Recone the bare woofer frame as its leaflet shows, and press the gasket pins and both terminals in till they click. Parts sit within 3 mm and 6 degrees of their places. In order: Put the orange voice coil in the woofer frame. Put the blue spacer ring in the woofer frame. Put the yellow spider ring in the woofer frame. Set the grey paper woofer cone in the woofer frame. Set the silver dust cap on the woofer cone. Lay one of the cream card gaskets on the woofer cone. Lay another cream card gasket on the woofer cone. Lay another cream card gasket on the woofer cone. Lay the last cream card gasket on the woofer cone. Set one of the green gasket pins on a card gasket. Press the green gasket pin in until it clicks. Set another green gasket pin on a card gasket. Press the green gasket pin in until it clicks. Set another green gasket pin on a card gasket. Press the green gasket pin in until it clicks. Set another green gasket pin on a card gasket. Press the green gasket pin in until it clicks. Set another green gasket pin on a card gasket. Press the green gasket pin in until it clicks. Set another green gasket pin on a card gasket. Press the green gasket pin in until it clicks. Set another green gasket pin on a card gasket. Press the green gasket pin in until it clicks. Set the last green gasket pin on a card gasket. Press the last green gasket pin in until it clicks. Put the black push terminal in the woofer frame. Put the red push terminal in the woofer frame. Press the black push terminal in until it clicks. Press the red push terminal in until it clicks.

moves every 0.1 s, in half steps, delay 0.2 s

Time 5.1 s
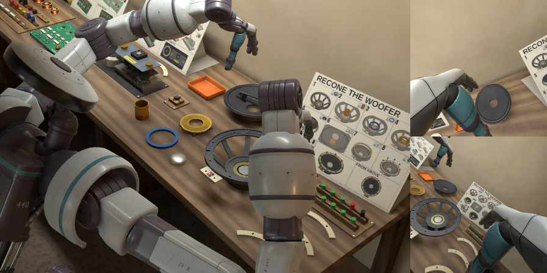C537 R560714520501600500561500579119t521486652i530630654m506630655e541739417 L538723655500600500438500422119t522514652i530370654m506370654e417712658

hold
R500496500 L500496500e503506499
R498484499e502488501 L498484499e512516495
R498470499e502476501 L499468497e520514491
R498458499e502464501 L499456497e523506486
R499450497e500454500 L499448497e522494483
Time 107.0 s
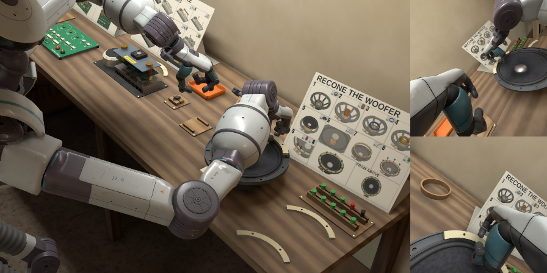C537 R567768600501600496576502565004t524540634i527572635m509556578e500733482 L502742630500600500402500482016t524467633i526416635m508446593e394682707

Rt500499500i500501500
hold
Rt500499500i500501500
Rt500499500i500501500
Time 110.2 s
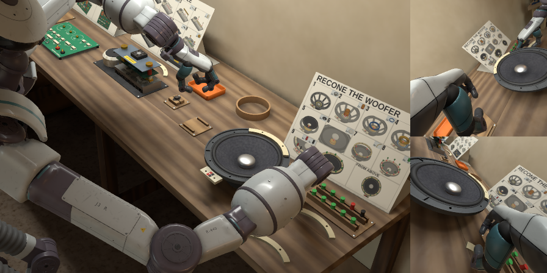C537 R578784547500600500518500598016t524533634i526584635m509554592e491738451 L502742630500600500402500482016t524467633i526416635m508446593e394682707

hold
hold
hold
hold
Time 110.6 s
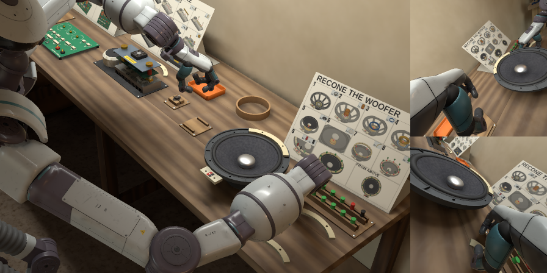C537 R578789547500600500518500598016t524533634i526584635m509554592e490741452 L502742630500600500402500482016t524467633i526416635m508446593e394682707

R500506500
R500510498
R498512498
R498512498500498500500
R500512498
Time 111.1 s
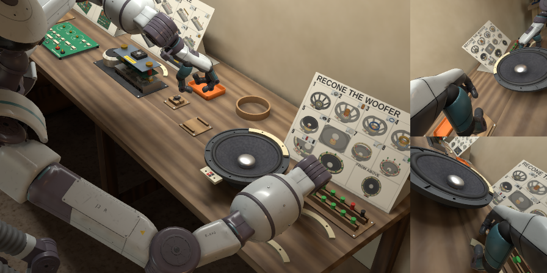C537 R578790547500600500518500598016t524533634i526584635m509554592e490741452 L502742630500600500402500482016t524467633i526416635m508446593e394682707

R500512500
R500510500
R500512500
R502512500
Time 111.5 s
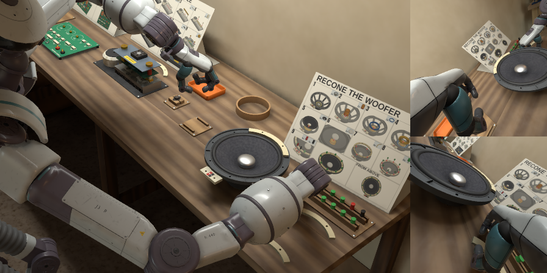C537 R578792546500600500517500599016t524533634i526584635m509554592e489742452 L502742630500600500402500482016t524467633i526416635m508446593e394682707

R500512500
R500510500
R500500500
hold
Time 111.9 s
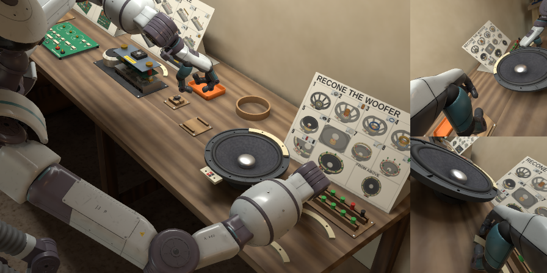C537 R578795546500600500517500599016t524533634i526584635m509554592e489743452 L502742630500600500402500482016t524467633i526416635m508446593e394682707

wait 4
Rt500501500i500499500
Rt500505500i500496500
Ri500495500
Ri500495500
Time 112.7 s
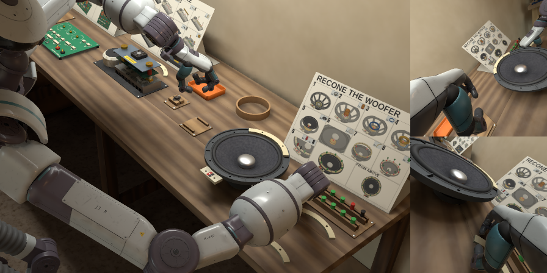C537 R578795546500600500517500599016t524533634i526584635m509554592e489744452 L502742630500600500402500482016t524467633i526416635m508446593e394682707

Ri500495500
Rt500501499i501495500
Rt500502499i501495500
Rt500503500i501495500
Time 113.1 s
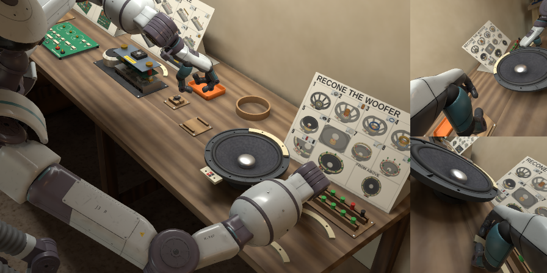C537 R578795546500600500517500599008t524537634i526578635m509554592e489744452 L502742630500600500402500482016t524467633i526416635m508446593e394682707

Rt500503500i500495500
Rt500500499i500499499
Rt500502498i500498498m500500498
Rt501504497i501496497m500499496
Rt501505498
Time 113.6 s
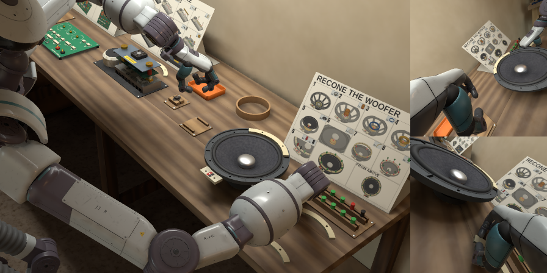C537 R578795546500600500517500599004t524539634i527572636m509554592e489743452 L502742630500600500402500482016t524467633i526416635m508446593e394682707

R500488500t501506498i501495498m500500496
R500470500t501505499m500500496
R500442500m500500496
R500420498m500500496
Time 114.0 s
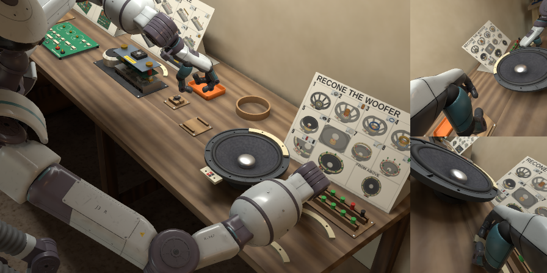C537 R578794546500600500517500599003t524540632i527572635m509554588e489743452 L502742630500600500402500482016t524467633i526416635m508446593e394682707

R500400500m500500496
R498388502e516450495
R498394508500506500500t500505498m500500497
R499410512500514500500
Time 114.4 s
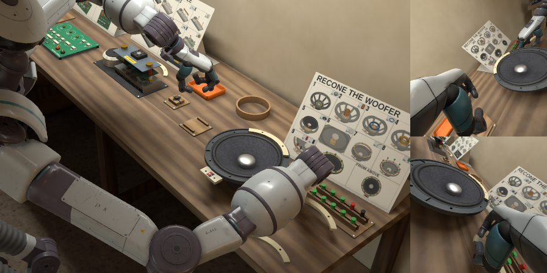C537 R578775546500600500517500599003t525540633i527572635m509554582e492735451 L502742630500600500402500482016t524467633i526416635m508446593e394682707

R495440516500530502500m500501498
R495458522500550502500
R494480528500562500500
R490492535500566498500
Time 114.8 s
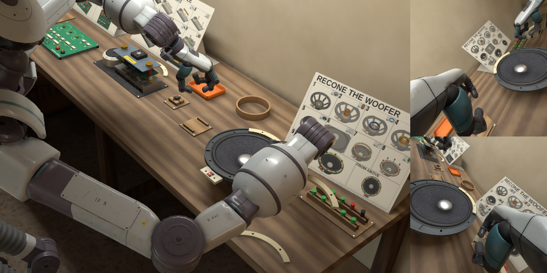C537 R577759549500600500528500596003t524540633i527572635m509554580e493730450 L502742630500600500402500482016t524467633i526416635m508446593e394682707

R490500537500568498500e502496500
R490500537500568498500e507496512
R490500537500566498500e512500527
R490500539500566498500e514504541
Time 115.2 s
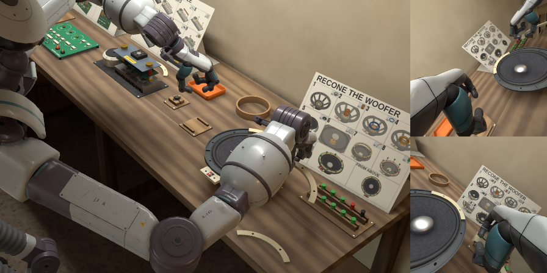C537 R576757555499600500569500573004t524540633i527572635m509555579e492729448 L502742630500600500402500482016t524467633i526416635m508446593e394682707

R492500539498566498500
R490500537498566498500
R490500537498568498500
R490502537498568500500e521502583
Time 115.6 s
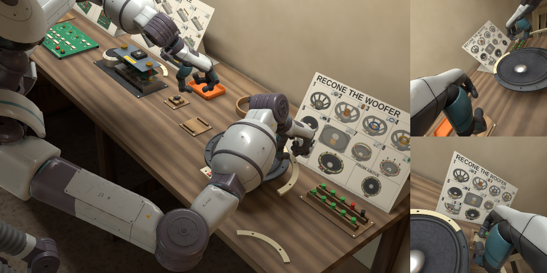C537 R574757563499600501595500532004t524540633i527572635m509555579e495729455 L502742629500600500402500482016t524467633i526416635m508446593e394682707

R492512533498558500500e519502577
R494528526496544500500
R495538516496526500500
R498536506496512500500
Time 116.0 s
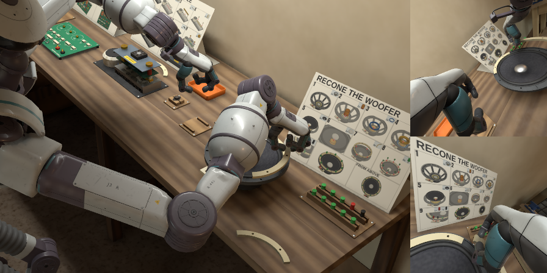C537 R572758570500600502598500482004t524540633i527572635m509555579e500731473 L502742630500600500402500482016t524467633i526416635m508446593e394682707

R498528500
hold
R500502500
hold
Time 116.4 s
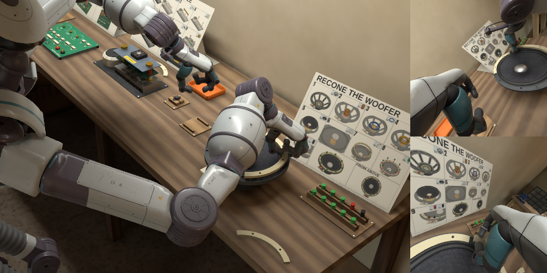C537 R572764572500600500596500474004t524540633i527572635m509555579e499734476 L502742630500600500402500482016t524467633i526416635m508446593e394682707

hold
R502502500500498500500
R502502502500496500500
R502504502502494502500
R502504502502494502500
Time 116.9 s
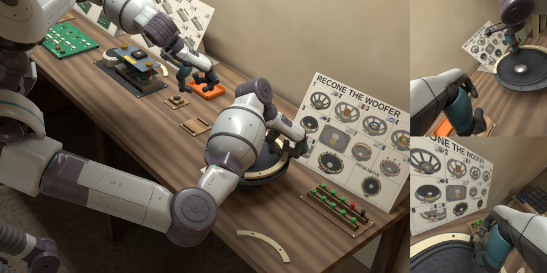C537 R572764572500600500597500474004t524540633i527572635m509555579e499734476 L502742630500600500402500482016t524467633i526416635m508446593e394682707

R502506500500496502500
R502508500500498500500
R500510502
R500512500
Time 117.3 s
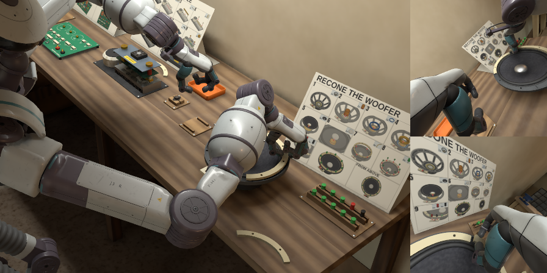C537 R572766572499600500598501478004t524540633i527572635m509555579e499734475 L502742630500600500402500482016t524467633i526416635m508446593e394682707

R500512500
R500512500
R500508500
R500504500
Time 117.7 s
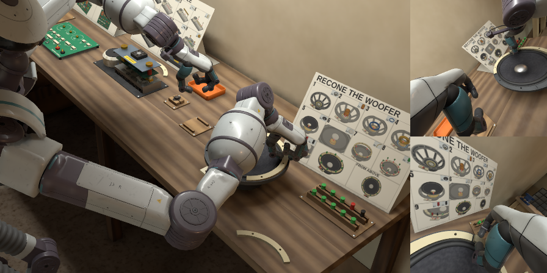C537 R572768572499600500598501478004t524540633i527572635m509555579e499735475 L502742630500600500402500482016t524467633i526416635m508446593e394682707

R500500500
hold
hold
hold
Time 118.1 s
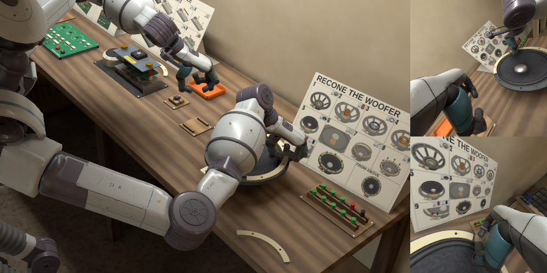C537 R572768572499600500598501478004t524540633i527572635m509555579e498736475 L502742630500600500402500482016t524467633i526416635m508446593e394682707

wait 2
R500500496500502500500 L485500519500494500500
R500500494500504500500 L468500538500488500500
R498500496500504500500 L453500557500484500500
Rt500504499i500496499m500501499 L448500563500482500500e425508523
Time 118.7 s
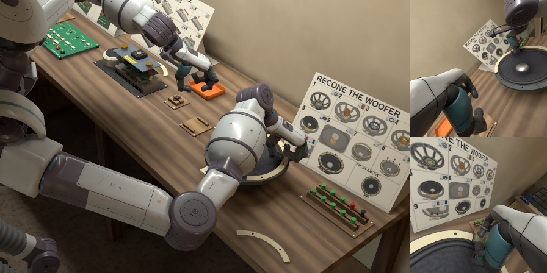C537 R573768572499600501597501477004t524540633i527572635m509555579e498736475 L500742632500600500402500479016t524467633i526416635m508446593e393682708

Rt500501500i500499500m500501500 L455500555500486500500
Rt500499500i500501500m500499500 L470498538500490500500
Rm500499501 L485500517500494502500
R502498498t500501500i500499500
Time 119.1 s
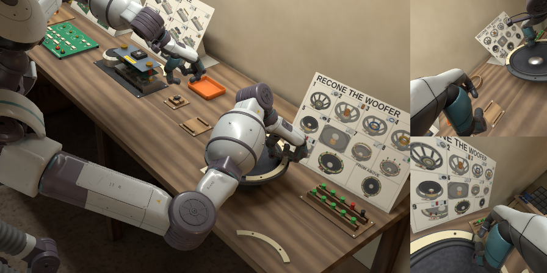C537 R572768572499600501597501476004t524540633i527573636m509556579e498736475 L490742644501600500405501468016t524467633i526416635m508446593e379684712

R502480498t500500499i500499500
R500460498t500498500i500501500
R495444490500494500500t500494500i499506499
R492444474500486500500t500492500i499511499m500499506
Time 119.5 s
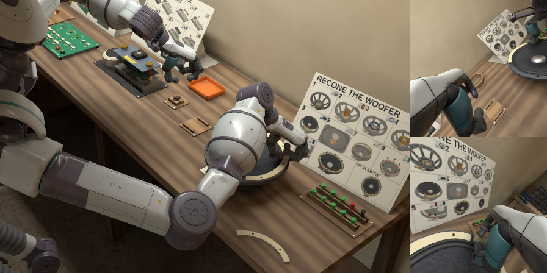C537 R572766571499600501597501476005t524539633i527573636m509555580e499735475 L490742645500600500406500467016t524467633i526416635m508446593e376685713

R484464439500466500500t500495501i499509500m500500507e487480413 L500500500
R476490403500448500500t500499500m500500508
R471500380502436500500m500500507
R468500374502432502500t500501500m500500506
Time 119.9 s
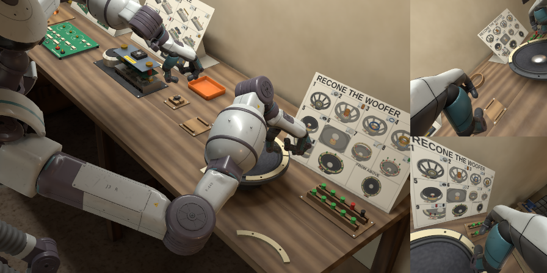C537 R570757563500600499600500493017t524532633i526583635m509554586e498731467 L489742646500600500406500467016t524467633i526416635m508446593e376685713

R466502376502430502500
R467508384502430502500e421474360
R472520394502430502500
R476534405502434502500
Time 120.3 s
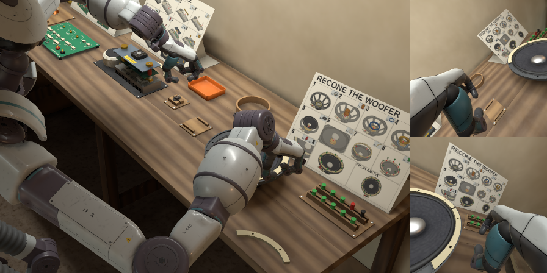C537 R563757537500600499591500541016t524533633i526584635m509554592e485730434 L489742645500600500406500467016t524467633i526416635m508446593e376685713

R483546423502448502500
R486554441502464502500
R489566457502482504500
R492574468
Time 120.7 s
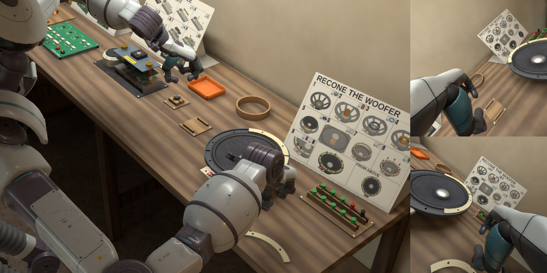C537 R558764519501600499566500575016t524533633i526584635m509554592e471726414 L489742645500600500406500467016t524467633i526416635m508446593e376685713

R495580478500498502500
R495582486e486514493
R498570494
R500548498
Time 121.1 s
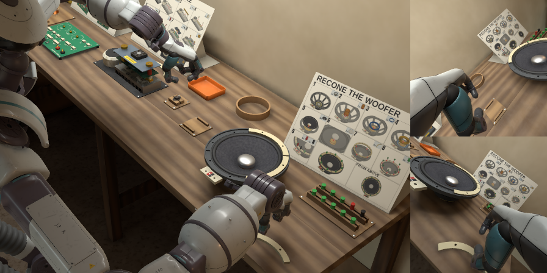C537 R556780513500600500562500579016t524533633i526584635m509554593e465729409 L489742645500600500406500467016t524467633i526416635m508446593e376685713

R498526500
hold
R500500500
hold
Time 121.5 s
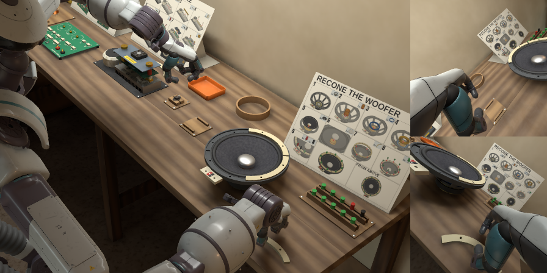C537 R556789513500600500562500579016t524533633i526584635m509554593e464731409 L490742645500600500406500467016t524467633i526416635m508446593e376685713

hold
R500504500
R500510500
R500512500
R500512500
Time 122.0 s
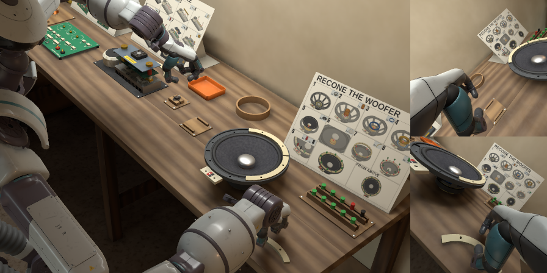C537 R556789513500600500562500579016t524533633i526584635m509554593e464731409 L489742645500600500406500467016t524467633i526416635m508446593e376685713

R500512500500498500500
R500512500
R500512500
R500512500
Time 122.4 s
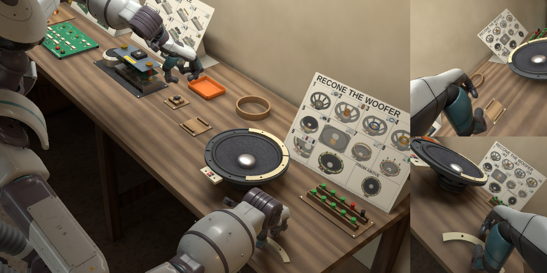C537 R556792513500600500561500579016t524533633i526584635m509554593e463732410 L489742645500600500406500467016t524467633i526416635m508446593e376685713

R500512500
R500512500
R500512500
R500512500
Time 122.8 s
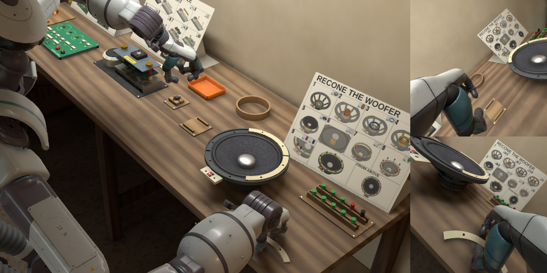C537 R556794513500600500561500579016t524533633i526584635m509554593e463733410 L489742645500600500406500467016t524467633i526416635m508446593e376685713

R500498500
hold
hold
hold
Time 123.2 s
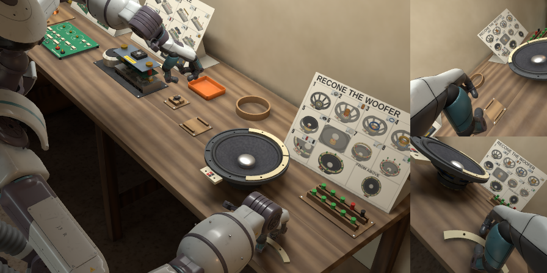C537 R556795513500600500561500579016t524533633i526584635m509554593e463734410 L489742645500600500406500467016t524467633i526416635m508446593e376685713

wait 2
Rt500503500i500497500
Rt500504500i500495500
Rt500504500
Ri501495500
Rt500502500i501495500
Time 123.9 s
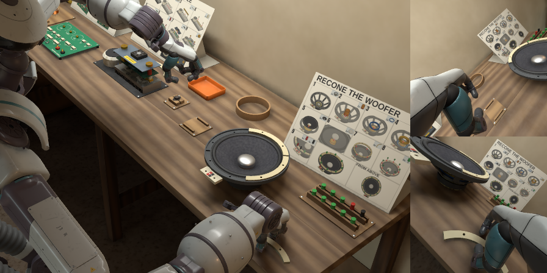C537 R556795513500600500561500579013t524535633i526581635m509554593e463734410 L489742645500600500406500467016t524467633i526416635m508446593e376685713

Ri501495500
Rt500502500i500495500
Rt500503500i500495500
Rt500504500i500499500
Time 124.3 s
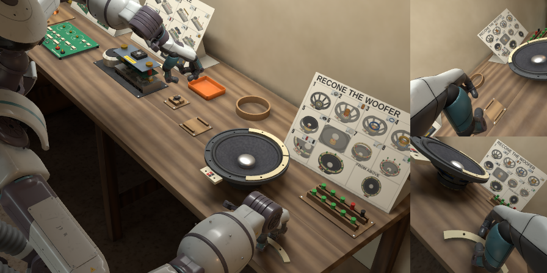C537 R556795513500600500561500579006t524538633i527575635m509554593e463734410 L489742645500600500406500467016t524467633i526416635m508446593e376685713

Rt500501499i500499499
Rt501502498i501497498m500500497
Rt501504497i501495497m500499496
R500492500
